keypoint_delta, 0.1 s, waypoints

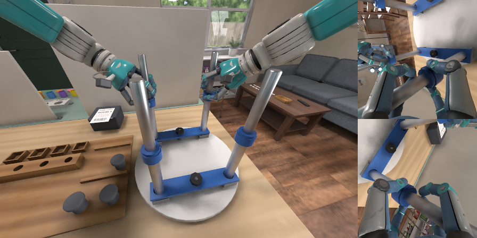R 93 158 390, -61 66 44, 3 -53 84, 31, tips 0 -32 123, 13 0 116, 0 13 116, -33 0 123. L -83 159 340, 76 65 3, -44 54 -72, 30, tips 0 31 123, 12 0 117, 0 -13 116, -34 0 123. Base. Head -8 36. Camera 1171, 0 59 81, 100 0 0

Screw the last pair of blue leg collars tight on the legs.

R479500480538492562560507532t500515496i500500500m500500500r522500492 L505501532482492441488507403t500486495i499500499m500500500r524500492 B500500500 E502500
